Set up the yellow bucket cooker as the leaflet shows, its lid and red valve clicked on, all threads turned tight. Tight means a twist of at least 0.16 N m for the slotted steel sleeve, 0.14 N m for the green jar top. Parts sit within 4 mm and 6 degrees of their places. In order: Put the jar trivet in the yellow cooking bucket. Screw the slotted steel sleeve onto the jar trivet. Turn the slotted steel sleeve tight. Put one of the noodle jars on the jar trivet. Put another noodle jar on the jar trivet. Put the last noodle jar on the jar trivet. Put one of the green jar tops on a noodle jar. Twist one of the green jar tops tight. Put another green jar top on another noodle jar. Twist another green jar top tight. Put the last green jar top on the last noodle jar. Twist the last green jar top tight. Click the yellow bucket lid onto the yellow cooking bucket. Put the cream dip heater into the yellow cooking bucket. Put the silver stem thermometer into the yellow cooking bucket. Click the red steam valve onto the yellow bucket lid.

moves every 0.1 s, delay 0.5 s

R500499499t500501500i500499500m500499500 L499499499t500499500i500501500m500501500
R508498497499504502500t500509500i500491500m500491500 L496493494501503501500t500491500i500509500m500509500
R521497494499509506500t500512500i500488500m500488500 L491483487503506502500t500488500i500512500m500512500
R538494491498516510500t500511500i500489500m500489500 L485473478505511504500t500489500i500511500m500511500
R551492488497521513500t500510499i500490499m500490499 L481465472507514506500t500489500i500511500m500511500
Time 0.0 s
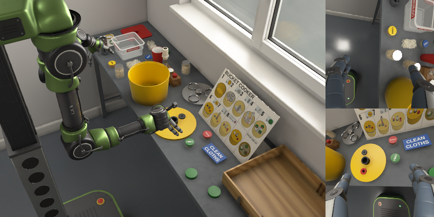C543 R506791541538581545550523416126t500425646i512574647m488574647e420736458 L406791673510594532588477541126t500575645i512426647m488426647e373736562

R559492486496525515500t500511500i500489500m500489500 L482465471506514507500t500489500i500511500m500511500
R563491485497527515500t500511500i500489500m500489500 L484471476505512506500t500489500i500511500m500511500
R564491484497528515500t500512500i500488500m500488500 L489482484503508504500t500489500i500511500m500511500
R563491484496529515500t500501500i500499500m500499500 L494491492t500489500i500511500m500511500
R563491484495529516500t500515499i500489500m500489500 Lt500494500i500505500m500505500
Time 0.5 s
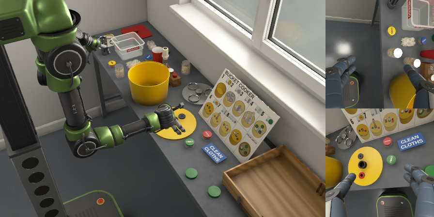C543 R514790539536585539537525411106t500438646i512561647m488561647e423736460 L402785668510593535592478532107t500563646i512439647m488439647e373736558

R563492484494529517500t500504500i500496500m500496500 Lt500476496i500518498m500518498
R562492484492528519500t500503500 Lt500495500i500504500m500504500
R559492485490527520500t500498500 Lt500479495i500518497m500518497
R549492487491522517500 Lt500510501i500494500m500494500
R534493491492516512500
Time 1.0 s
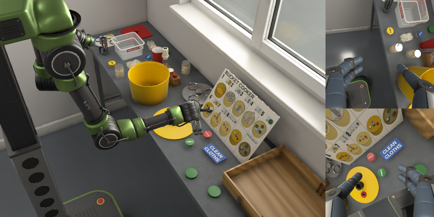C543 R541787532527594521492524403080t500451646i512548647m488548647e443733469 L397776661509592539597483518074t500546646i512455647m488455647e372735550

R519495494495510507500
hold
R501498498
hold
hold
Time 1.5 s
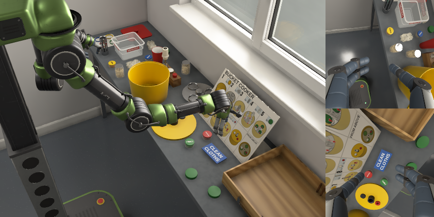C543 R566784525504600504451505413070t500456646i512543647m488543647e472721478 L397776661509592539597483518051t500533644i512466646m488466646e372735550

hold
B501502500
B503508500
B505516500
B508524500
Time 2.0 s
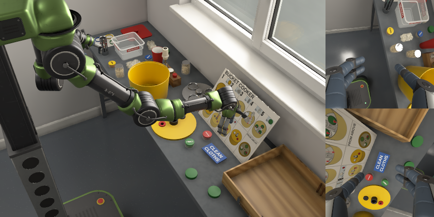C543 R569783523500600500446500416070t500456646i512543647m488543647e479715480 L397776661509592539597483518067t500543645i512459646m488459646e372735550

B510532501
B513539501
B515546501
B517551501
L499500500 B518555501
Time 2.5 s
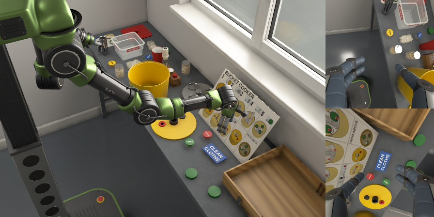C543 R569784527500600501446501416070t500456646i512543647m488543647e478715483 L397775664509591539597483518067t500543645i512459646m488459646e372735553

B519558501
B520562501
B521564501
B521565501
B521564501
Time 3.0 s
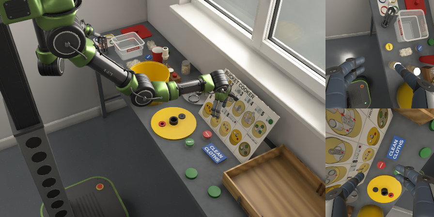C543 R564784554500600500446500416070t500456646i512543647m488543647e475715507 L392776691509592539597483518067t500543645i512459646m488459646e368735577

B521564501
B520562501
B519558501
B518554501
B516549501
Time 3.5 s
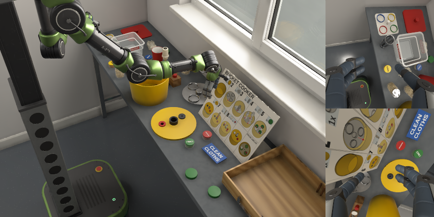C543 R558784591500600500447500415070t500456646i512543647m488543647e468715543 L385776727509592539597483518067t500543645i512459646m488459646e361735612

B514544501
B512537501
B510531501
B508523501
B505515500
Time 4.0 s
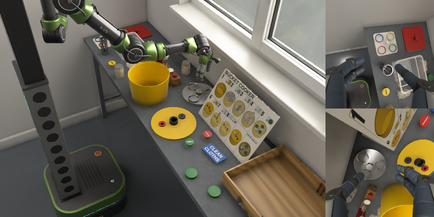C543 R552783626500600500447500415070t500456646i512543647m488543647e462716578 L378776761509592539597483519067t500543645i512459646m488459646e355735646

B502507500
hold
hold
hold
hold
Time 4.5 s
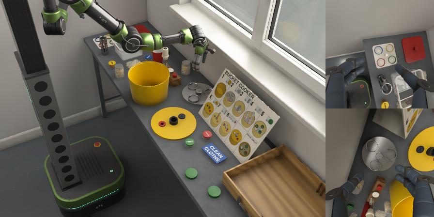C543 R548783644500600500447500415070t500456646i512543647m488543647e459716598 L374776779509592539597483519067t500543645i512459646m488459646e351735666

hold
hold
hold
hold
hold
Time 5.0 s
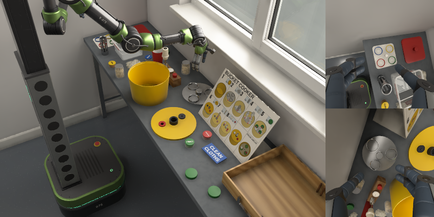C543 R548783644500600500447500415070t500456646i512543647m488543647e458716600 L374776779509592539597483519067t500543645i512459646m488459646e351735668

hold
hold
hold
R499500500 L499501500
R499504500e501504501 L499504500e500505501
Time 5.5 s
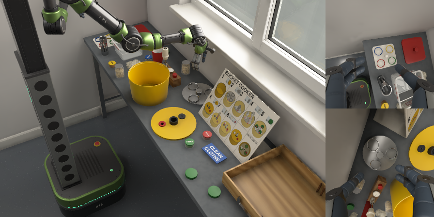C543 R548783645500600500447500415070t500456646i512543647m488543647e458716600 L374776780509592539597483519067t500543645i512459646m488459646e351735668

R499510499e501511501 L499510499e500512501
R499518499e501519500 L499518499e500520501
R499526499e502523501 L499526499e500524500
R499532499e502524501 L499532499e500526500
R499530499e502524501 L499531499e500526500
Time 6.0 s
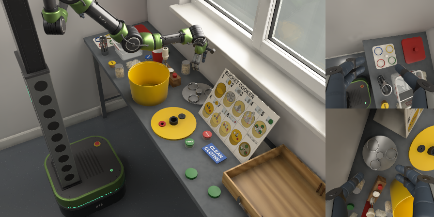C543 R548784645500600500447500415070t500456646i512543647m488543647e458715600 L374776779509592539597483519067t500543645i512459646m488459646e351735668

R499527499e502524501 L499528499e500526500
R499524499e501524501 L499525499e500526501
R499524499e501524501 L499524499e500526501
R499524499e501524501 L499524499e500526501
R499524500e501524501 L500525500e500526501
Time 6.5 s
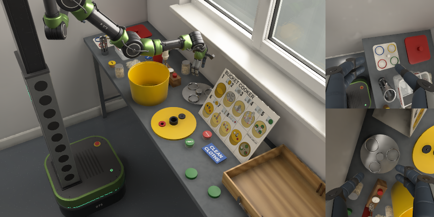C543 R548794645500600500447500415070t500456646i512543647m488543647e458723600 L374786779509592539597483519067t500543645i512459646m488459646e351743668

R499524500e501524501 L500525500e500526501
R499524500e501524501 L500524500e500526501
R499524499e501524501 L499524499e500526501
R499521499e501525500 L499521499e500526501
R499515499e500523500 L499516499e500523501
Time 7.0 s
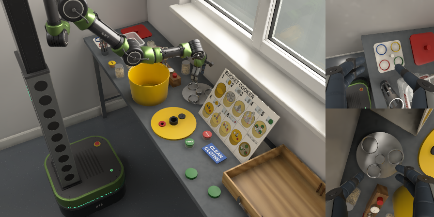C543 R548805645500600500447500415070t500456646i512543647m488543647e459734600 L374798779509592539597483519067t500543645i512459646m488459646e351754668

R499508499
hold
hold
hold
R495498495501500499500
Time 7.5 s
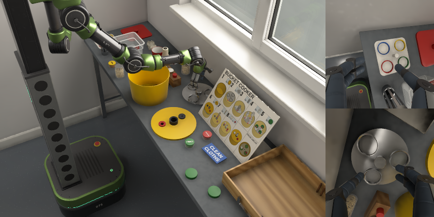C543 R548816645500600500447500415070t500456646i512543647m488543647e458746600 L374809779509592539597483519067t500543645i512459646m488459646e351766668

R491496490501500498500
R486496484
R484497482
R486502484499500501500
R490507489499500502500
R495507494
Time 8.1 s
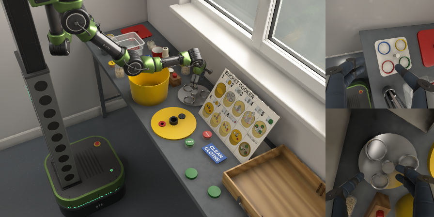C543 R548817644501600500447501415070t500456646i512543647m488543647e458750599 L374810779509592539597483519067t500543645i512459646m488459646e351769668

hold
R499501499
hold
hold
hold
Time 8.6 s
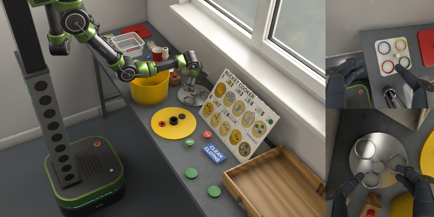C543 R542817638501600500447501415070t500456646i512543647m488543647e451755595 L374810779509592539597483519067t500543645i512459646m488459646e351769668

hold
hold
R499499499
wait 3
R499508499
R499518499
R499526499
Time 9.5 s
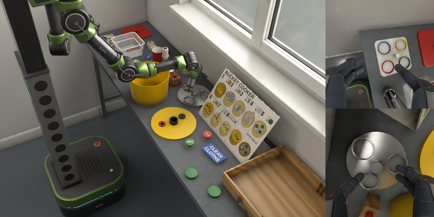C543 R542818638500600500447500415070t500456646i512543647m488543647e451755595 L374810779509592539597483519067t500543645i512459646m488459646e351769668

R499528500
R499524500
R499519500
R499511499
R499504499500500500500
hold
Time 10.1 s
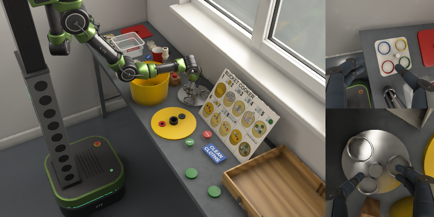C543 R542825637500600500447500415070t500456646i512543647m488543647e451755595 L374810779509592539597483519067t500543645i512459646m488459646e351769668

hold
Rt500504500i500496500m500496500
Rt500512500i500488500m500488500
Rt500512500
Rt500512500i500488500m500488500
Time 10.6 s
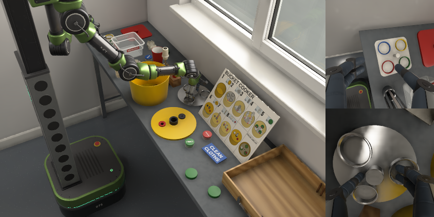C543 R542831638500600500447500415070t500456646i512543647m488543647e453754596 L374810779509592539597483519067t500543645i512459646m488459646e351769668

Rt500506499i500496499m500496499
Rt500520494i500485496m500485496
Rt500533487i500475492m500475492
Rt500536485i500472491m500472491
Rt500537485i500469491m500469491
R499492500
R499486500
R500486500
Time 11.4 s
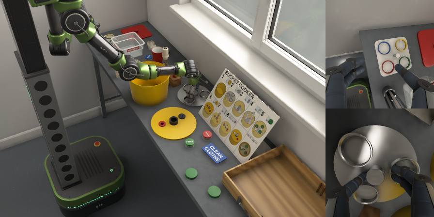C543 R542831638500600500447500415052t500465646i512534647m488534647e453754596 L374810779509592539597483519067t500543645i512459646m488459646e351769668

hold
R499496499
hold
hold
hold
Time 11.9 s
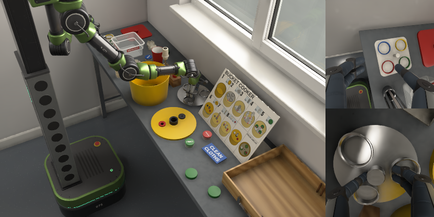C543 R542830638500600500447500415050t500467645i512534646m488534646e452754596 L374810779509592539597483519067t500543645i512459646m488459646e351769668

R499494499e501496500 L499496500e500497501
R499488499e501489500 L499489500e500490501
R499479499e501481500 L499481500e500482501
R499472500e501476500 L499474499e500476501
R499466500e500474500 L499468499e500474501
R499468500e501473500 L499469499e500474501
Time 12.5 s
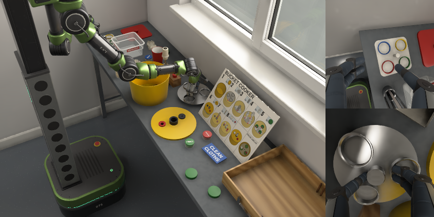C543 R542828638500600500447500415050t500467645i512534646m488534646e452754596 L374810779509592539597483519067t500543645i512459646m488459646e351769668

R499471499e501473500 L499471499e500474501
R499472499e501473500 L499473499e500474501
R499472500e502473500 L499473499e500474501
R499473500e502473501 L499475499e500474501
R499473500e502473501 L499475499e500474501
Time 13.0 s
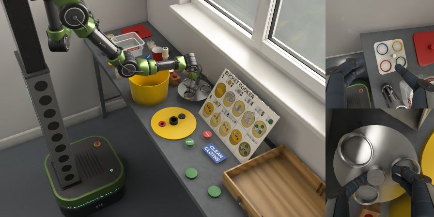C543 R542819638500600500447500415050t500467645i512534646m488534646e452747596 L374801779509592539597483519067t500543645i512459646m488459646e351762668

R499473499e502473500 L499474500e500474501
R499472499e501473500 L499473500e500474501
R499474499e502473501 L499475500e500474501
R499480499e503473501 L499481499e500475500
R499488500
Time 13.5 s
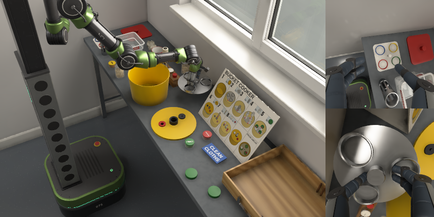C543 R542807638500600500447500415050t500467645i512534646m488534646e451736596 L374789779509592539597483519067t500543645i512459646m488459646e351750668

hold
hold
hold
hold
hold
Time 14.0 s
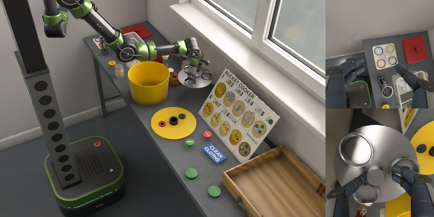C543 R542797638500600500447500415050t500467645i512534646m488534646e452725596 L374779779509592539597483519067t500543645i512459646m488459646e351739668

R487491499500496500500
R474483499500492500500
R459475499500488500500
R449469498501485500500
R442469498501483501500
R438471499500482501500
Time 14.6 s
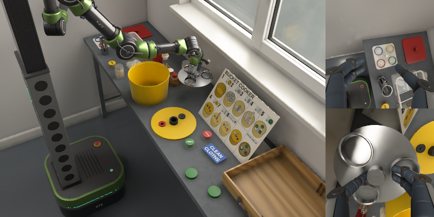C543 R542796638500600500447500415050t500467645i512534646m488534646e452723596 L374778779509592539597483519067t500543645i512459646m488459646e351737668

R436478499500482500500
R434484499500481500500
R433490499500481500500
R432494498500481501500
R432500498500482501500
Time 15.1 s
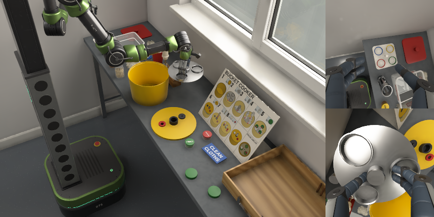C543 R525786638500600500463500407050t500467645i512534646m488534646e437731592 L374778779509592539597483519067t500543645i512459646m488459646e351737668

R433504498500482501500
R438509498500483501500
R448513498500484501500
R464519499500487501500
R480524499500491500500
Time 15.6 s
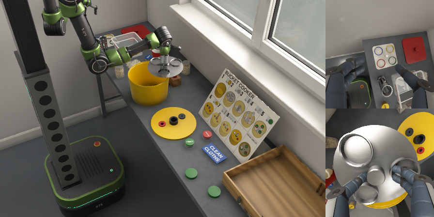C543 R497780638501600500490500401050t500467645i512534646m488534646e417736585 L374778779509592539597483519067t500543645i512459646m488459646e351737668

R491526499500495500500
R497524499
R499516499 L499499499
R499507499
R498502499501500500500
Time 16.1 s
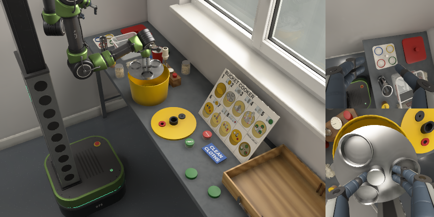C543 R472784638500600500515500401050t500467645i512534646m488534646e401737578 L374778779509592539597483519067t500543645i512459646m488459646e351737668

Rt500535487i500471491m500468490
hold
hold
R503510501501500499500
R506523504501500498500
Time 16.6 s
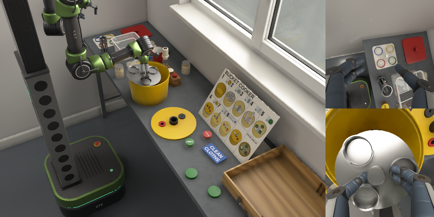C543 R471793638500600499519499402049t500467644i512532646m488534647e399737577 L374778779509592539597483519067t500543645i512459646m488459646e351737668

R506536504
R503544502
R501545500
R499544499t500518493i500484495m500483495
R499542499t500475512i500519508m500518508
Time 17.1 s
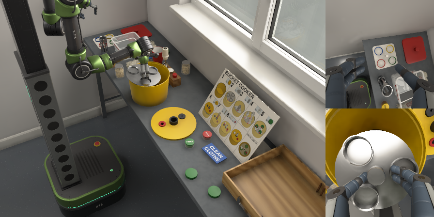C543 R471794638500600500519500402049t500467645i512532646m488535647e399737577 L374778779509592539597483519067t500543645i512459646m488459646e351737668

R499538499t500474512i500520508m500520508
R500526499
hold
hold
hold
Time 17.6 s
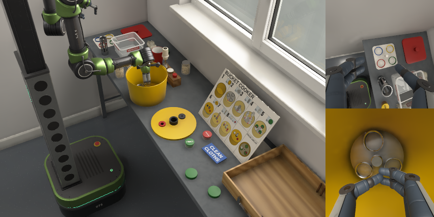C543 R472812639501600500519500402000t500499634i512506639m488506639e403737579 L374778779509592539597483519067t500543645i512459646m488459646e351737668

R500499499500506500500t500498500i500502500m500502500
R501499500500513500500t500490500i500510500m500510500
R502500500500518501500t500483500i500517500m500517500
R502500500500519501500
R502500500500519501500
